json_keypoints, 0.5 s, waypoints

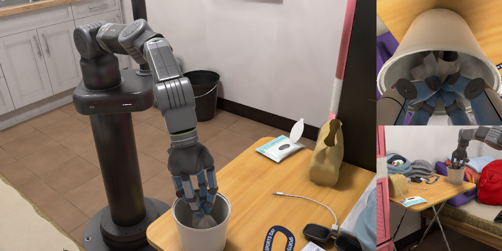R 718 323 108, 33 15 -93, 30 92 26, 0, tips 0 -7 148, 11 2 148, 2 9 149, -8 0 149. Camera 1303 297 648, -87 1 -49, 5 100 -6
{"arm": {"points": [677.8, 304.8, 220.1, 714.7, 314.0, 105.8, 720.6, 332.4, 111.0], "thumb": [0.0, -7.3, 147.9], "index": [10.6, 2.3, 148.2], "middle": [1.7, 8.6, 148.8], "ring": [-8.4, -0.4, 149.1]}}

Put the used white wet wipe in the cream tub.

{"arm": {"points": [677.6, 305.6, 220.9, 710.4, 302.1, 103.0, 724.5, 346.1, 115.4], "thumb": [0.0, -22.8, 146.8], "index": [23.9, 0.0, 146.2], "middle": [-0.3, 24.7, 146.4], "ring": [-25.0, 0.3, 147.0]}}
